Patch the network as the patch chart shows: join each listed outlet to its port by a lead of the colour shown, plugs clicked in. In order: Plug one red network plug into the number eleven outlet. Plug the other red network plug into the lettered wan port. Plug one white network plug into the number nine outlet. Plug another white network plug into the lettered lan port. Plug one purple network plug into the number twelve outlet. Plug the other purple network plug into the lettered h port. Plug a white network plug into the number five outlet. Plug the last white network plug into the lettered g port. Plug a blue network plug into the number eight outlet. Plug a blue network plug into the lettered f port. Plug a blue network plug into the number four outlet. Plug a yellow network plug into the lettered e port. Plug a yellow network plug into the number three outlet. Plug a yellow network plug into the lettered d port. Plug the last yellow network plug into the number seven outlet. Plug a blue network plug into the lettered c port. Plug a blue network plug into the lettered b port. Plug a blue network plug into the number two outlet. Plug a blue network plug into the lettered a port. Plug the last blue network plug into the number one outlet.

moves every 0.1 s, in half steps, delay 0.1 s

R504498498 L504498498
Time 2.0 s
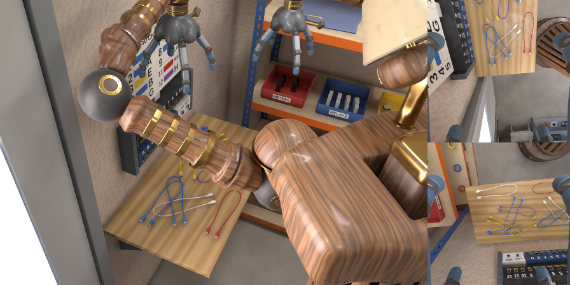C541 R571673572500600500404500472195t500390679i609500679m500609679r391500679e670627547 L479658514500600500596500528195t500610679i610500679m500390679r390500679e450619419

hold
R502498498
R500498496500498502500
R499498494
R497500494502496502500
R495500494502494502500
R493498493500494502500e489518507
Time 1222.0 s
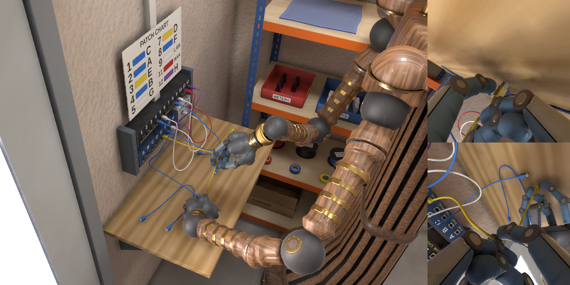C541 R515753509434574512494512401000t500520648i509500678m500475606r491500678e621755566 L505805503511560580477579444000t500479648i518500679m500524605r482500679e568710390

Lt500495492i493500499r508500499
Rt500506492 Li492499499r508501499
Rt500506491
Lt500495495i492499499r508501499
Lt500495495i489499496r509501497
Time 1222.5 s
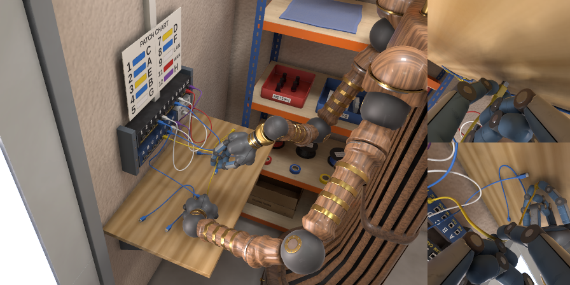C541 R515753509434574512494512401000t500521646i509500678m500476606r491500678e621755566 L505805503511560580477579444000t500479646i514500681m500525604r486500681e568710390

Rt500505494 Lt500495496i486499493r512501495
Li488500493r514501492
Rt500505495
hold
Rt500505495
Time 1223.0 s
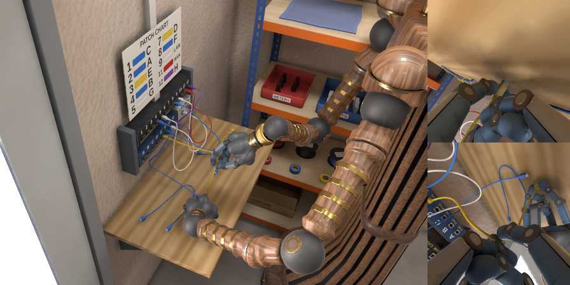C541 R515753509434574512494512401000t500520648i509500678m500475606r491500678e621755566 L505805503511560580477579444000t500479648i514500682m500524605r488500681e568710390

hold
R504502504t500506492
R507506509500502502500t500506491
R511514515500504504500
R516520521503504506500
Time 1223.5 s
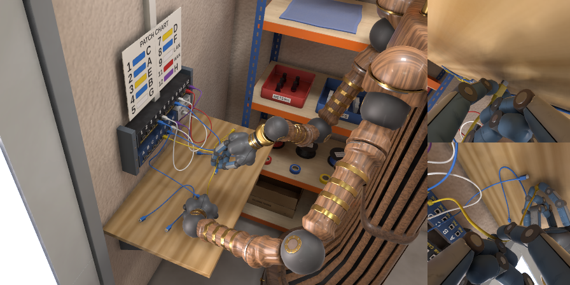C541 R515754510434574513494512401000t500521646i509500678m500476606r491500678e623755567 L505806503511560580477579444000t500479648i514500682m500524605r488500681e568710390

R518526526503504506500t500505494
R523532532501506506500
R523536534501506508500t500505495
R523538534503506508500
R523536534503508508500t500505495
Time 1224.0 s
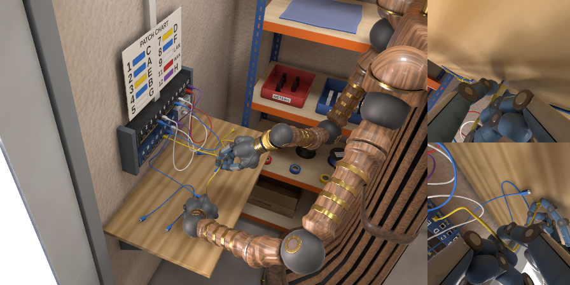C541 R520764518431570517488513402000t500520648i509500678m500475605r491500678e635760570 L505805503511560580477579444000t500479648i514500682m500524605r488501681e568710390

R523536534503508508500
R521532530503506508500t500506492
R518528526503504506500t500506491
R514520521500504504500r501500499
R509514515500504504500
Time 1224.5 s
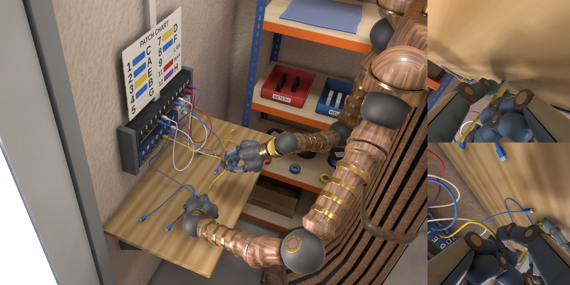C541 R525773527428565523482514403000t500521646i509500678m500476606r492500678e650763573 L505805503511560580477579444000t500479648i514500682m500524604r488501681e567710390

R507508509t500505494
hold
Rt500505494
Rt500505495
Rt500505495
hold
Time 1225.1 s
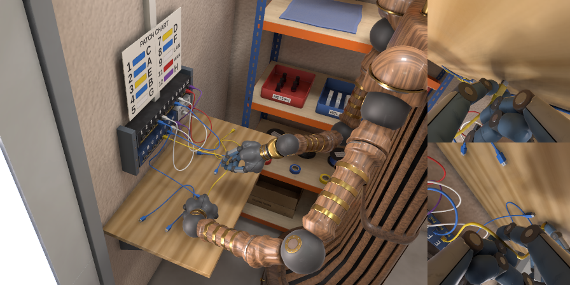C541 R526774528427564524480513403000t500520647i509500678m500475606r491500678e653764574 L505805503511560580477579444000t500479648i514500682m500524605r488501681e567710390

Rt500506492i506500501r495500501
Rt500506491i508500501r492500501
hold
Rt500505493i508500501r492500501
Ri508500501r492500501
